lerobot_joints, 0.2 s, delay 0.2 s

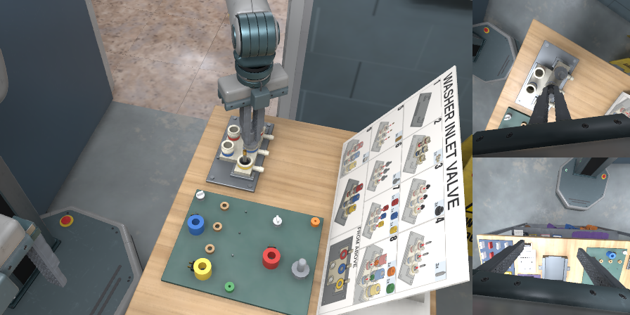R joints 101 56 -81 124 -75 101 -110, 475 -277 238, 0 0 -100, 0 100 0, 128. L joints 85 48 -90 109 -95 87 -167, 578 262 64, 0 0 -100, 73 68 0, 13. Torso joints 713. Camera 777 -346 776, -23 59 -78, 93 36 0
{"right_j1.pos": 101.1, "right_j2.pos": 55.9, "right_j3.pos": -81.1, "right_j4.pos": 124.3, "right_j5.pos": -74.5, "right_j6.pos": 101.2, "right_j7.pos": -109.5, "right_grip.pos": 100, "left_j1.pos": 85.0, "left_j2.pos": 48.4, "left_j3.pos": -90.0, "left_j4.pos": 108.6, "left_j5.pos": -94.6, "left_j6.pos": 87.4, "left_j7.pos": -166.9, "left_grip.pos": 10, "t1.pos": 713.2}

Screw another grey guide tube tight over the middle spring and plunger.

{"right_j1.pos": 101.1, "right_j2.pos": 55.9, "right_j3.pos": -81.1, "right_j4.pos": 124.3, "right_j5.pos": -74.5, "right_j6.pos": 101.2, "right_j7.pos": -109.6, "right_grip.pos": 100, "left_j1.pos": 84.8, "left_j2.pos": 48.4, "left_j3.pos": -89.7, "left_j4.pos": 108.5, "left_j5.pos": -94.6, "left_j6.pos": 87.7, "left_j7.pos": -155.9, "left_grip.pos": 18, "t1.pos": 713.2}
